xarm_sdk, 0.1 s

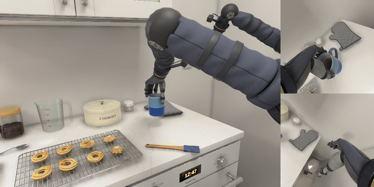R 606 -77 1239, 0 0 -100, 100 0 0, 96, tips 15 -12 123, 21 106 124, 4 106 125, -13 107 122, -28 104 102. L 619 223 1053, -1 0 -100, -99 14 1, 70, tips 16 -5 125, 21 -89 126, 3 -92 126, -13 -88 122, -28 -87 109. Camera -101 701 1310, 85 -45 -26, -48 -88 -4
right.set_servo_cartesian([606.0, -76.7, 1239.1, -180.0, 0.0, 89.9])
right.set_gripper_position(850)
right.move_thumb(14.9, -12.0, 123.1)
right.move_index(21.1, 105.6, 124.2)
right.move_middle(3.9, 106.3, 125.3)
right.move_ring(-12.6, 106.7, 121.6)
right.move_little(-28.2, 104.3, 102.2)
left.set_servo_cartesian([618.8, 222.8, 1052.6, 179.6, 0.0, -98.1])
left.set_gripper_position(618)
left.move_thumb(15.7, -5.3, 124.5)
left.move_index(21.0, -88.7, 125.8)
left.move_middle(3.3, -91.6, 125.6)
left.move_ring(-12.8, -87.6, 121.6)
left.move_little(-27.7, -87.3, 109.5)

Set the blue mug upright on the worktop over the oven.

right.set_servo_cartesian([605.7, -77.4, 1239.2, -179.9, 0.0, 89.9])
left.set_servo_cartesian([653.0, 256.1, 1041.4, 180.1, 0.0, -89.6])
left.set_gripper_position(486)
left.move_thumb(14.8, -35.3, 120.5)
left.move_index(20.0, -73.8, 124.8)
left.move_middle(3.9, -81.7, 125.2)
left.move_ring(-12.4, -83.1, 121.5)
left.move_little(-27.0, -87.2, 109.3)
